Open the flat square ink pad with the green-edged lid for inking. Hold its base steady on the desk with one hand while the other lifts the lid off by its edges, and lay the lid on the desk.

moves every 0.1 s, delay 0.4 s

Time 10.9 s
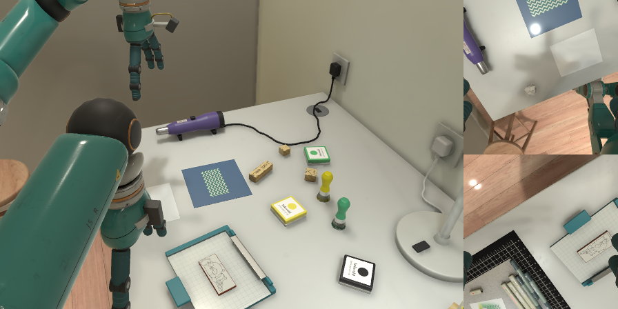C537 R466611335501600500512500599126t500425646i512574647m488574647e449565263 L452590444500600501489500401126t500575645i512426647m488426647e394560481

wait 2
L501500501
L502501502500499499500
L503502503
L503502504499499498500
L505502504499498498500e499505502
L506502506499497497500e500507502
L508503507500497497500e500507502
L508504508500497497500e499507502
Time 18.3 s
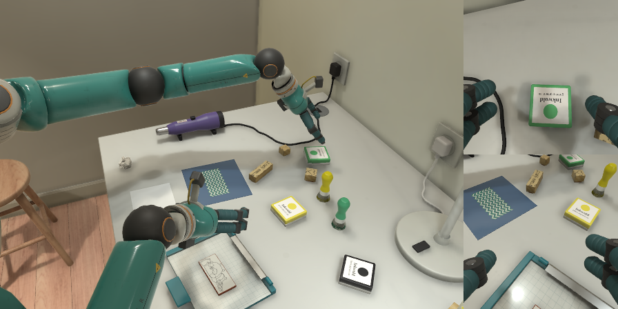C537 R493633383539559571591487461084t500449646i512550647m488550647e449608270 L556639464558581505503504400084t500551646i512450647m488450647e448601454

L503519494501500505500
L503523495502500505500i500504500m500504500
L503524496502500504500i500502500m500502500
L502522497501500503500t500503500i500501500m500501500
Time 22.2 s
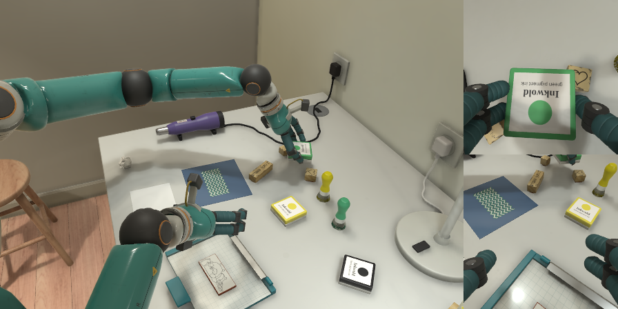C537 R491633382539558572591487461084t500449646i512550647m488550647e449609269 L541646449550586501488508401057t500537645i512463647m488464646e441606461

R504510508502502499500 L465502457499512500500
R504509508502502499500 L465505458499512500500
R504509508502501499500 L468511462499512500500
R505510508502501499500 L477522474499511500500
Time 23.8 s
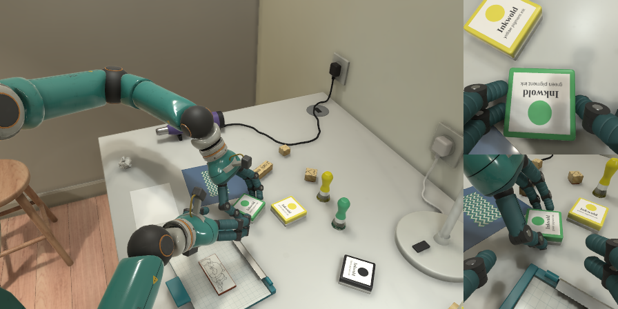C537 R495645391548549573587487452084t500449646i512550647m488550647e445623277 L508658411546586477445507416059t500538645i512462647m488463646e424610472

L499504500t500508501i500499500m500494501
R501500501t500505500i500497500m500497500 L499504500501500501500t500508501
R502501503t500506500i500496500m500496500 L500503499503500505500t500508500m500497500
R504501506501500500500 L501501499505500509500t500508500m500500499
R508504510501500499500t500501500i500499500m500499500 L501501499506499512500t500507500m500502500
R510506515502499499500t500509500i500493500m500493500 L501500499507499514500
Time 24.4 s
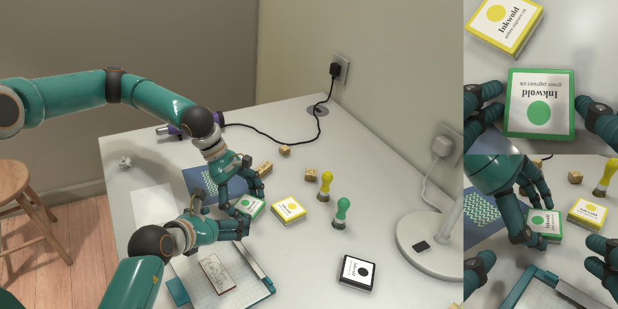C537 R495645391548549573587486452084t500449646i512550647m488550647e445623277 L508658411546586477446507416066t500541645i512457647m488457647e424610472

R511509518502499499500t500498500i500499500m500499500 L502500500507499515500
R511512518502500499500t500509499i500490499m500490499 L503500500507499514500t500495500i500504500m500504500
R510515517502500498500t500497500i500501500m500501500 L502500500507500514500t500485499i500510499m500510499
R509517514 L502500499506500514500t500477497i500516498m500515498
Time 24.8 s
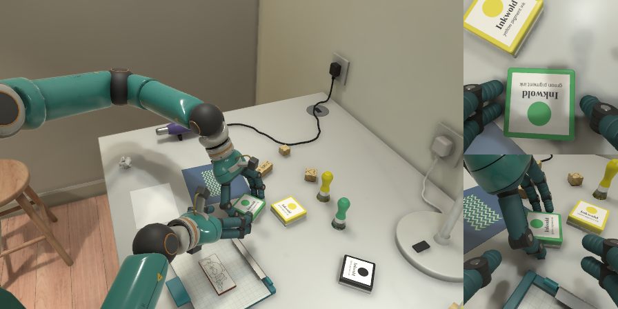C537 R497646393548548573587486452075t500454646i512546647m488546647e445623280 L508658411536592482445505417073t500547645i512457647m488456646e430609469

R507516511501500499500i500504500m500504500 L502502499505499512500t500501500i500497500m500498500
R505513508502500499500 L502504499505499509500i500493501m500493501
R503510506 L501504500503500505500t500507501i500492501m500492501
R503507503e499499505 L500503501501500502500i500496500m500492501
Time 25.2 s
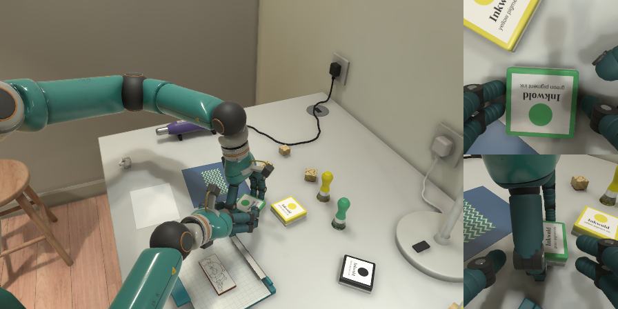C537 R502651401548545575587486452064t500459645i512540646m488540646e444625289 L509658411515599493445502417067t500544645i512460647m488460647e441609460

R501504502e500498502 Lt500501500i500497500m500493500
Re500500501 Lt500499500m500494500
Li500499500
R501503500t500499500 L501503501
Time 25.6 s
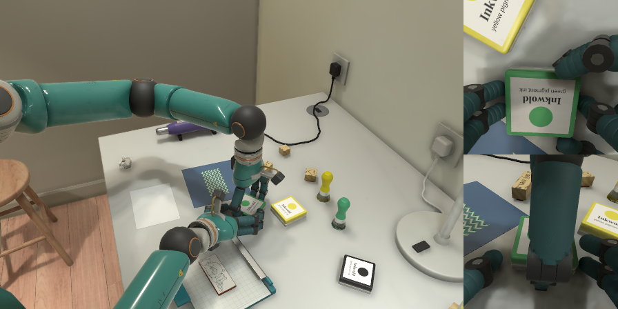C537 R505657405549542576587486452072t500455646i512544647m488544647e443627294 L509659411501600500445500416067t500544646i512459647m488460646e447609453

Rt500504500i500496500m500496500
R501500500t500512500i500488500m500488500
R501498500i500488500m500488500 L501502501m500499500
Rt500502500i500498500m500498500
R501498500t500509498i500494499m500492499 Lt500498499
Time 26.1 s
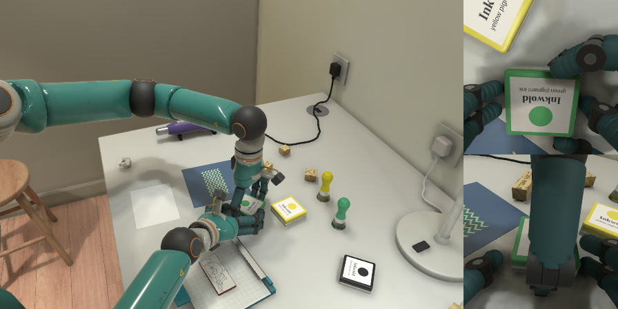C537 R505657406548542577587487452071t500456646i512544647m488544647e443626294 L509659411500600500445500416072t500545646i512457647m488455646e447608453

Rt500520495i500487497m500483497 L500502501m500500501
Rt500527492i500481496m500478495 L500503501t500499500
Rt500524493m500477495 L500506501t500501500i500499500m500501500
Rt500525492i500488497m500469493 L500509501i500501500m500501500
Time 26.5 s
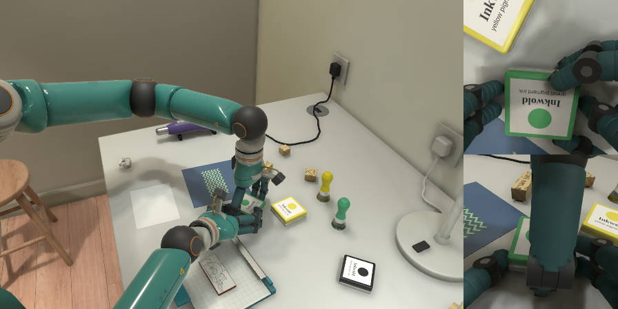C537 R505657406549543576587486452056t500463646i512534647m488538647e443626294 L509659411500600500445500416071t500545646i512457647m488455646e448608453

Rt500521494i500494499m500471495
Rt500519495i500499500m500473495 Lm500501501
Rt500516496i500503501m500476496
Rt500513498i500505502m500477497 Lm500502501
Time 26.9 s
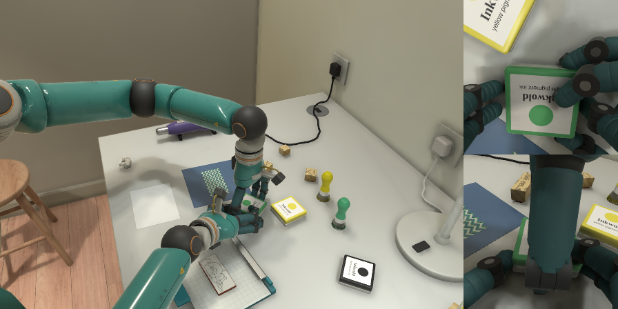C537 R505656406549542576587486452044t500469644i512520643m488541647e443625294 L509659411501600500445501416070t500543645i512457647m488456647e447608453

Rt500511498i500506502m500478497 Lt500501501
Rt500510498i500506502m500479497
R501501500t500509498m500481497
Rt500508498 Lm500502501
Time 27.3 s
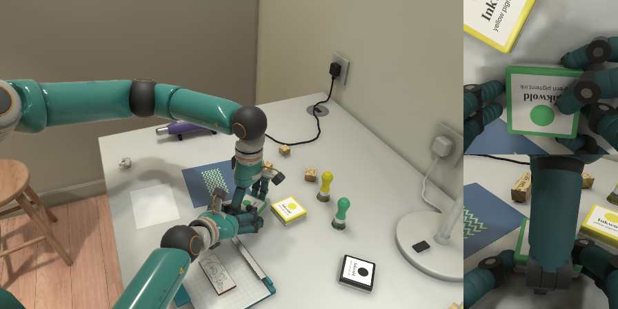C537 R505656406549542576587486452043t500469644i512517643m488542647e443626294 L509659411501600501445501416070t500544645i512457646m488456646e447608453

Rt500509498i500501500m500478497
Rt500510498i500499500m500476496 Li500499500
Rt500513497i500497499m500476496 Lm500503501
Ri500499500m500478496
L499507500
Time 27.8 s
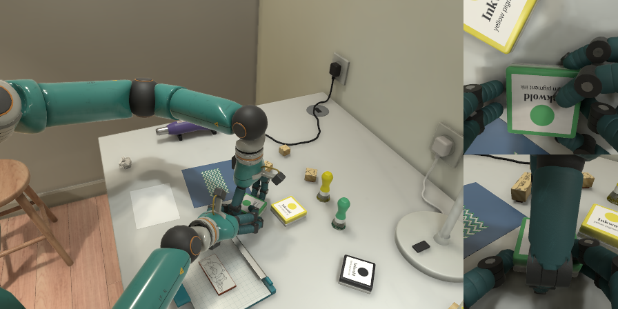C537 R505656406549542576587486452046t500468645i512522645m488541647e443626294 L509659411501600500445500416070t500544646i512457646m488456646e447608453

Rt500513497m500481497 L499502500
L499500500
Rt500512497m500482497
Rt500512498i500501500m500481497 Lm500503500
Lt500499500
Rt500511498i500502500
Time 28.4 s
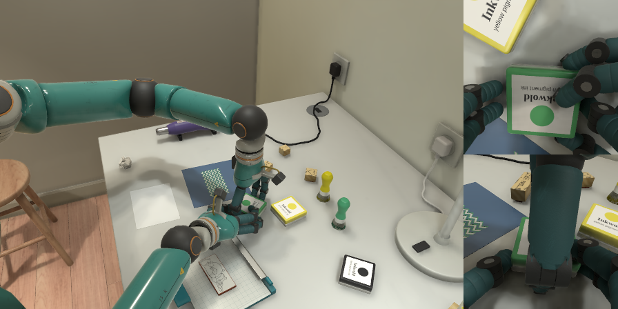C537 R505656406549542576587486452046t500467645i512521644m488540647e443626294 L509659411500600500445500416071t500544646i512457646m488456647e448608453

Rm500480497
Lm500501500
hold
Rt500513497i500498500m500479496
Rt500514497m500478496
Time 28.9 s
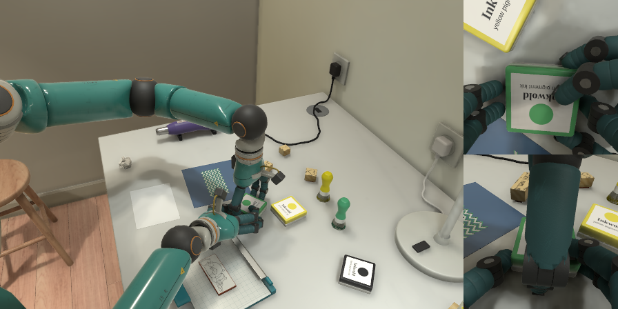C537 R505656406549543576587486452047t500467645i512522644m488540647e443626294 L509659411500600500445500416069t500544646i512457646m488458647e447608453

Lm500500499
hold
Rt500513497m500481497
hold
Rt500512497i500501500m500482497 Lt500502499i500498500m500497500
Rt500511498m500481497 L500499500
Lt500496499i500505500m500505500
Rm500480497 L500499499t500495500i500505500m500505500
Lt500495500i500505500m500505500
L500500500t500495500i500505500m500505500
Lt500495500i500505500
Lt500490499i500507499m500508499
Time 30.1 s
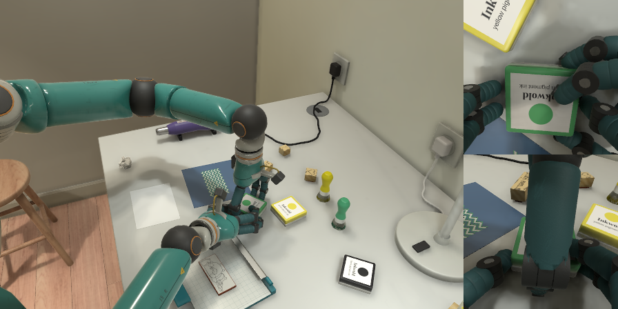C537 R505656406549542576587486452047t500467645i512522645m488540647e443626294 L509659411500600500445500416071t500545645i512456646m488457646e447608453

Lt500480496i500514498m500515498
Lt500472493i500520496m500521496
Lt500475493i500519496m500520496
Lt500476494
Lt500479495i500516497m500517497
L500501500t500481497i500515498m500516498
Lt500483497i500514498m500515498
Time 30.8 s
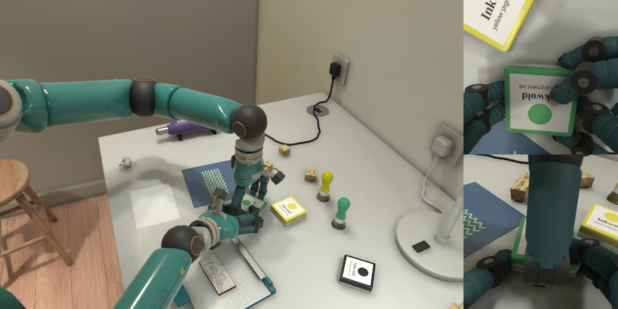C537 R505656406549542576587486452047t500467646i512522645m488539647e443626294 L509659411500600500445500416056t500537645i512464646m488464646e447608453

L500501500t500484497i500513498m500514498
L500502500i500512498m500513498
Lt500485497
Li500511498m500512498
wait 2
L500504500
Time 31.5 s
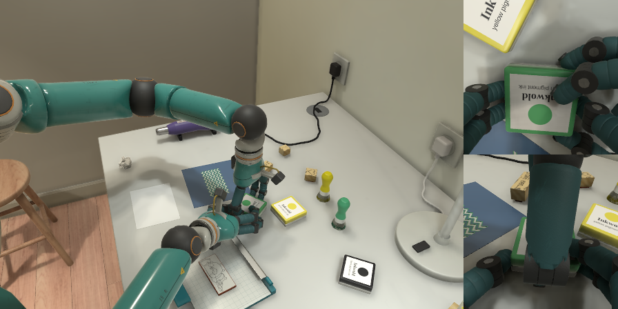C537 R505656406549543576587486452047t500466646i512522645m488539647e443626294 L509659411501600500445500416057t500537645i512464646m488464646e447608453

L500506500
L500507500
L500508500
R500498500 L500509500
R501496500
R501494501 Lt500483497i500511499m500513499
R500491501
R500489500
R500493499
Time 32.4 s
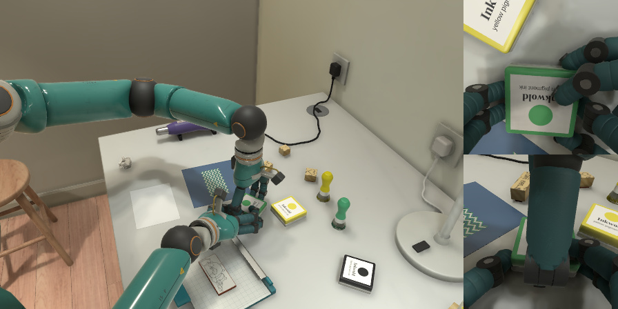C537 R505656406549543576587486452047t500466646i512522645m488539647e443626294 L509659411501600500445500416057t500538645i512464646m488464646e447608453

R500494499
R500495499
hold
hold
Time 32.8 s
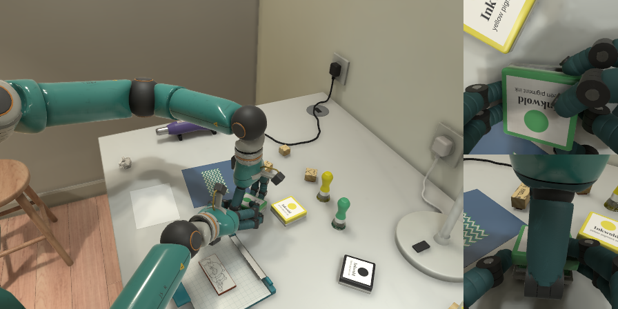C537 R505652406549542576587486452047t500466646i512522645m488539647e444624294 L509659411501600500445500416056t500538645i512464646m488464646e447608453

hold
hold
L499506500t500488498i500509499m500510499
L499503500t500496500i500503500m500503500
L500501500t500501500i500499500m500499500
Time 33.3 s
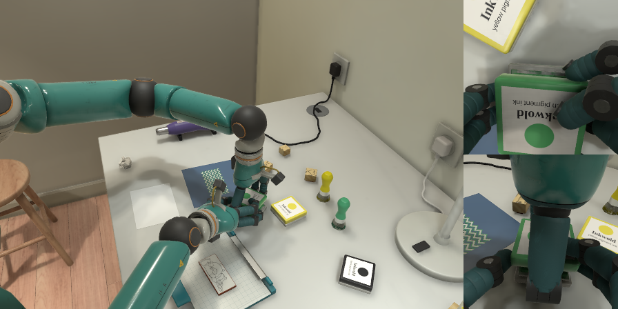C537 R505651406549542576587486452047t500466646i512522645m488539647e444623294 L509659411501600500445500416056t500537645i512464646m488464646e447608453

L500497500t500502500i500498500m500498500
R500498500 L500485500t500503500i500497500m500497500
R500497500 L500471500t500504500i500496500m500496500
R500495500 L500460501t500506500i500493500m500494500
R501493498t500513497m500479496 L501456503e505470503
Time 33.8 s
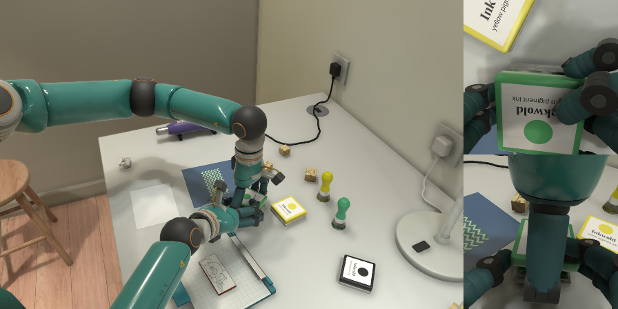C537 R505651406549543576587486452047t500466646i512522645m488539647e445623294 L509659411500600500445500416059t500539645i512463646m488463646e447608453

R508491492500501500500 L503461504e503467504
R516491483 L503471505500500499500e501477503
R524494474499501501500e510480483 L501485503497500496500
R531497467498502502500e511476482 L499496501495501491500
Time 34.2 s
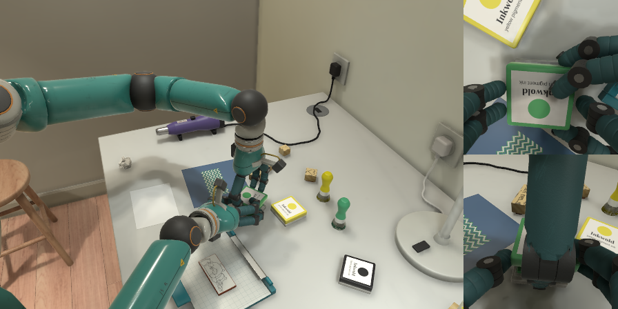C537 R505650406549543576587486452047t500466646i512522645m488539647e445623294 L509648411500600500445500416067t500543645i512459646m488459646e448603454

R534499465498503502500t500512497m500480496e509477483 L498501501493501487500
R534501464497503501500 L498501501492501484500
R533505465497503501500 L498500501492501483500e470503525
R530510468497503502500 L498500500492501483500
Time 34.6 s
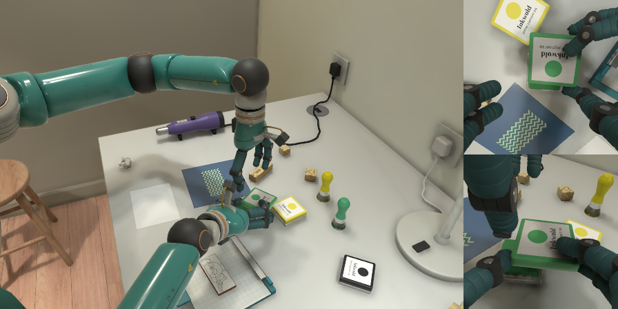C537 R512646399550543575586486451047t500467646i512522645m488539647e448618289 L510635413504600498445500416073t500546645i512455646m488456646e448593456

R520519478498503502500t500514497i500499500m500479496 L499501500491501483500
R511526488498502502500 L499501501491501483500
R504521495498502501500 L498501501492501483500
R501511499 L498501501492501483500
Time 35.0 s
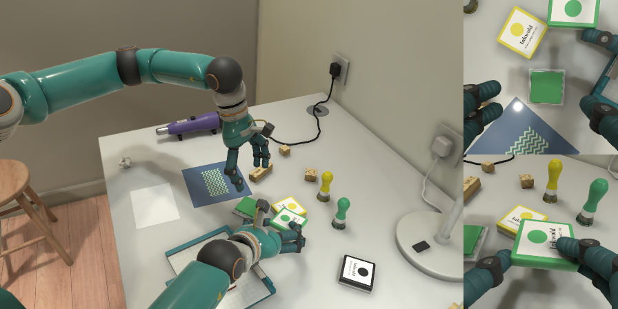C537 R526647383552547571584486448047t500466645i512522645m488539647e451609283 L510635413526596487444504417073t500546645i512455646m488456646e437594466

R500507500 L499501500493501485500
R500506500 L499501499494501489500
Rt500513497m500481496 L500501499496501494500
hold
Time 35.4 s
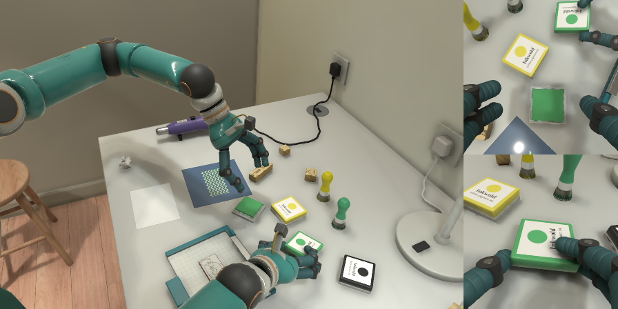C537 R532656376553551568583487445047t500466645i512521644m488539647e450611284 L510635413549583475445507417073t500546645i512455646m488456646e424591476

R500504500
R500504500t500512498i500501500m500479496 L500500500
Rt500509499m500484498 L500501500
Rt500503500i500501500m500494500 L499507500499500498500
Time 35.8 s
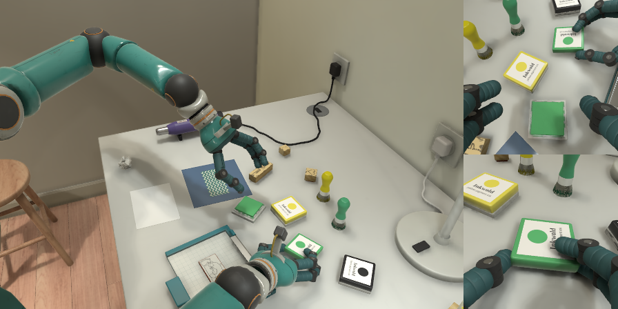C537 R532657376553550568582487445046t500467645i512521644m488539647e450612285 L509635413562572467445510417073t500546645i512455646m488456646e416587479

R500503500t500499500m500501500 L498515499499500496500
Rt500498500i500502500m500502500 L497523499498501495500
R500502500t500496500i500503500m500503500 L497529499497501494500
Rt500495500i500505500m500503500 L498532499497501495500
R500500500t500485500i500520502m500512500 L499531499498501496500
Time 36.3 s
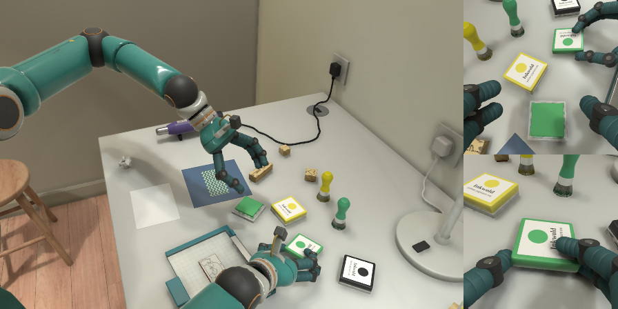C537 R532657376553550568582487445047t500467645i512522645m488540647e450612284 L509636413563570467445510417073t500546645i512455646m488456646e415588480

R499494500t500482500i500521502m500510500 L500527500499500497500
R498486500t500482499i500518501m500505499 L500523500499500498500
R497474496t500493500i500509500m500498499 L500516500
R494467491t500501501m500495500e505480479 L500510500500500499500t500495500i500505500m500505500
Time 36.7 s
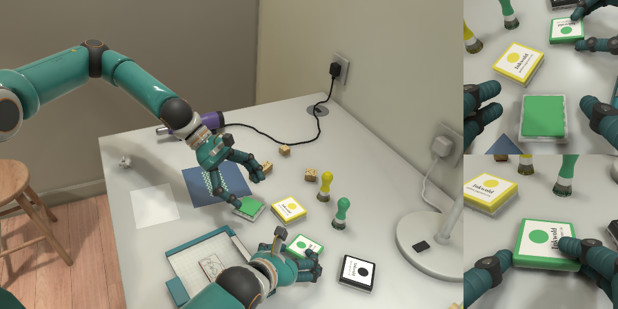C537 R533657376553550568582487445051t500465645i512524645m488544647e450612284 L508648412568564463445511417073t500546645i512455646m488456646e412597480

R489466485t500505501i500502500m500496500 L500504500t500488500i500512500m500511500
R485470481500500501500 Lt500496500i500503500m500503500
R487476482 L500502501t500492500i500505500m500505500
R490484487 L500502501t500491499i500506500m500507500
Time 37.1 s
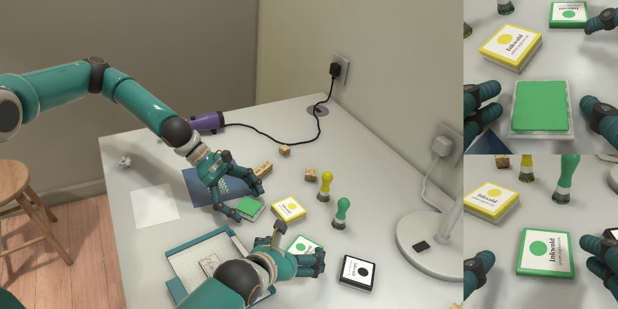C537 R532651375553551568582486445084t500447645i512545646m488551647e451609281 L508658412569561462445511417073t500546645i512455646m488456646e410607479

R494492494 L500503501t500490499
Lt500491499i500507500m500508500
L501499501t500491499i500505499m500510499
L501493501t500491499
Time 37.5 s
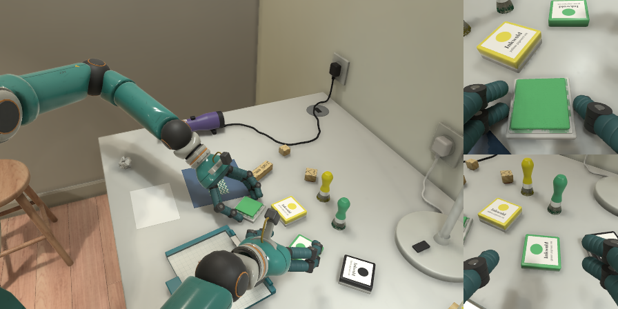C537 R526638368553551567582487445078t500452646i512546646m488547647e451602269 L508658412570560462445511417061t500539645i512462646m488462646e410608479

L501486500t500491499i500503500m500511499
L500483500i500502500m500512499
L499485500
L500489500
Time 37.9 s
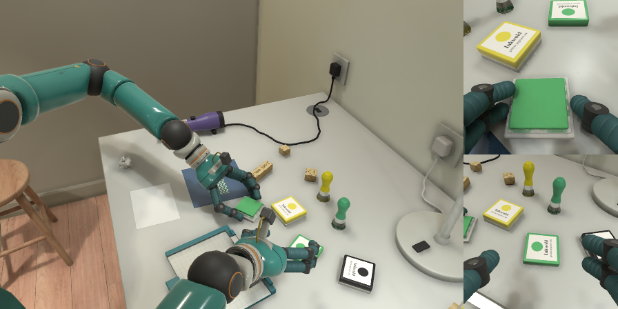C537 R525636366553551567582487445078t500452646i512546646m488547647e450601266 L508658412570561462445511417053t500536645i512469646m488462647e410608479

L500494500
hold
hold
hold
